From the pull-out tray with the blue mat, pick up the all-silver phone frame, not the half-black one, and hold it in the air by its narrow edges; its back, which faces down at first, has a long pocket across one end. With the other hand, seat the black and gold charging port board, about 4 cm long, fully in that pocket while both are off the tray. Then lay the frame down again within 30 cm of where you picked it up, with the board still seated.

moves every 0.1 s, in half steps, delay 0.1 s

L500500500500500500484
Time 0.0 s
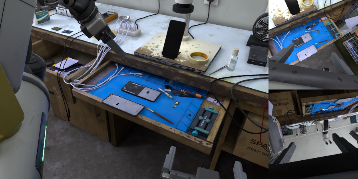C538 R534594317529529591405500530110e499626217 L487581412554581522531504405110e390555417

L500504503500504500500
L497510506499510501500
L495520511499516501500
L495528517497522503500
L495534520496530504500
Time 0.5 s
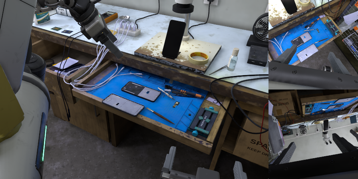C538 R534594317529529591405500530110e499626217 L486584414555582516522504403094e388557415

L494540521496534504500
L491548521496536504500
L491556519496536504500
L492564517496536504500
L491572516496536504500
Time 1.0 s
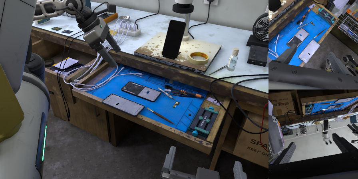C538 R534594317529529591405500530110e499626217 L484597420553585494489499401094e385561413

L492580514497536503500
L493588513497536503500
L493586510496534504500e523514522
L493578507497530506500e523514522
L495562506499522504500e523512519
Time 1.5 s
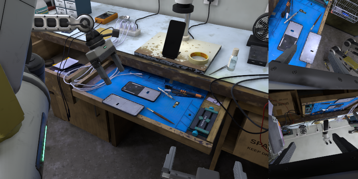C538 R534594317529529591405500530110e499626217 L482622424543586472455494411094e390565419

L497544506499516501500
L499524504500510500500
L499510501
hold
hold
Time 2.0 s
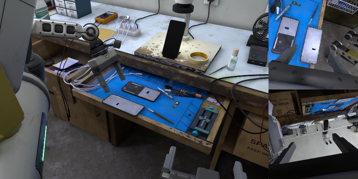C538 R534594317529529591405500530110e499626217 L482629424540586468448493415094e392566421

L500500500
L504512496
L510526493
L514544488
L518556487
L515560487
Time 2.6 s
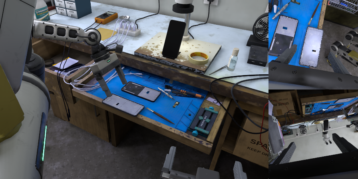C538 R534594317529529591405500530110e499626217 L484634423540586469448493415094e395566422

L514556488
L510542493
L504528496
L500516500
hold
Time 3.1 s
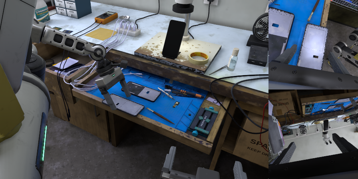C538 R534594317529529591405500530110e499626217 L487647420540586469448493415094e401568426

hold
hold
L501498499500500500460
L500498500500500500460
L500500500500500500460
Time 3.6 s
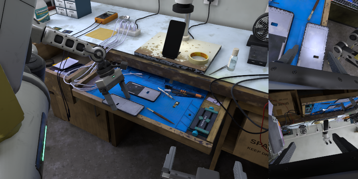C538 R534594317529529591405500530110e499626217 L487648420540586469448493415075e402568426

L500500500500500500490
L500490500500500500490
L500474500500500500490
L501454496
L505436489500504500500e484502491
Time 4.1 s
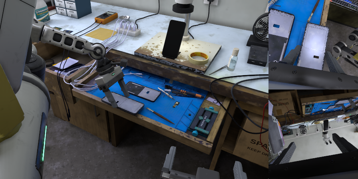C538 R534594317529529591405500530110e499626217 L487644420540586469448493415074e400567426

L513432466500512500500
L525440436499520499500
L532454414499524499500
L534466406500528500500
R503500497501498501494 L536472404500530500500
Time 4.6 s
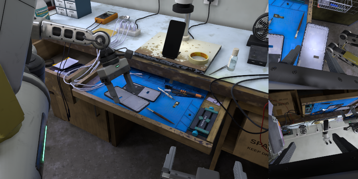C538 R534594317529529591405500530110e499626217 L493628402534586462433494426074e404568427

R508500491504494501500 L538472404499530499500
R515500484508488500500 L537472403499528499500
R519500477511482500500 L536472404500528497500
R515506473514478500500 L536472404500528497500
R501514470518476501500 L536470404499528499500e608514511
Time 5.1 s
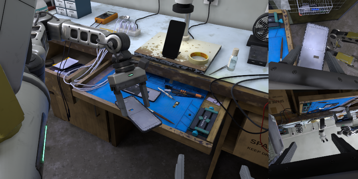C538 R537594313518523596402498519104e497625213 L502621378524586455417494445074e421572433

R478528471520474502500 L536470404499530499500e612506504
R450544474518472501500 L534472406499530499500
R435550488517474500500 L534472406499528499500
R429548508514478500500 L534472406500528497500
R444538533510486501500 L534474411500528497500
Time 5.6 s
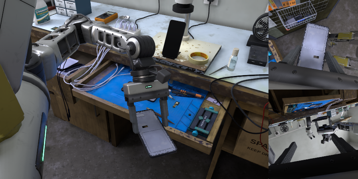C538 R527604307494506600400496495104e481631210 L512613351511585449405495470074e453575432

R470520555506494500500 L530476421499524499500
R488506563 L524480437499518499500e571486463
R493502562 L517486453499514499500
R493500554 L509492473500508500500
R497500541 L504496490500504500500
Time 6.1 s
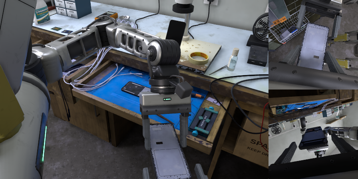C538 R520608322490502599401496490104e480637219 L519608333502585448401496489074e477573422

R498500526
R499500510
hold
hold
R500500500
R500500500500498500460
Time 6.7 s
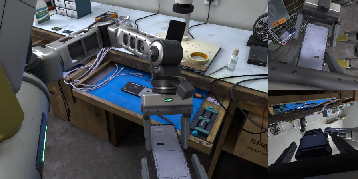C538 R520608327490502599401496490104e482638223 L519607333502585448401496490074e478573421

R500500500500498500460
R500500500500500500460
R500500500500502500460
R500500500500500500490
R500500500500500500490 L500500500500498500500
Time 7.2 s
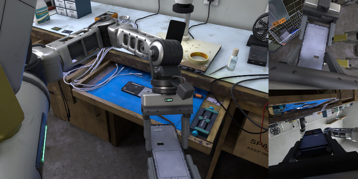C538 R519608327489502599401496489076e482638223 L519607333502585448401496490074e478573421

R500500500500500500490
hold
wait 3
L500500500500500500525
hold
hold
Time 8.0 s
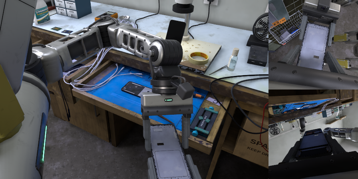C538 R519608327489502599401496489076e482638223 L519607333502585448401496490092e478573421

hold
L499492504
L499478513
L501462525500496500500
L502450538500492500500
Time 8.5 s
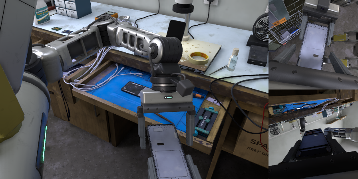C538 R519608327489502599401496489076e482638223 L519605334502585448401496490099e477572421

L505456544500484500500
L510478542500472500500
R500500500499500510500 L511494538501466501500
R500500500495502528500 L512500536501464501500
R500500500493502551500 L514502535501464499500
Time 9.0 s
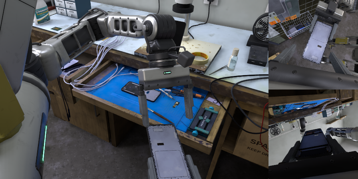C538 R519608327489502599401493489076e482638223 L521597345512585449405496470099e469568426

R500500500492502572500e500498500 L512504536501464499500
R500500500491502585500 L512506536501464501460
R500500500491502588500 L511510538501464501460
R500500500490502589500 L512514539500464500460
R500498500491502591500 L511516538500464500460
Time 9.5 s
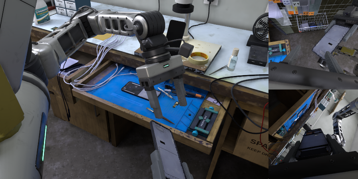C538 R520608327489503599427432494076e483637222 L524598355529586458421496439060e461568430

R500498500490502589500 L511518538501464501464
R500500500490502589500 L511522538501464501500
R500500500490502589500e503496494 L511524538501464501500
R500500500490502589500 L512526539501462499500
R500500500490502589500 L511528541501464499500
